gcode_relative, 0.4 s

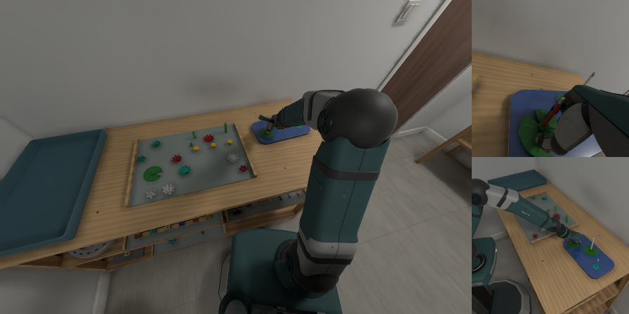R 641 78 38, 8 28 -96, 96 -28 0, 19, tips 16 24 124, 16 71 125, 7 43 72. Camera 14 181 615, 60 6 -80, 10 -99 0

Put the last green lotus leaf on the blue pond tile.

G91 G1 X0.0 Y-0.1 Z12.8 A0.0 B0.0 C0.0 S27.2
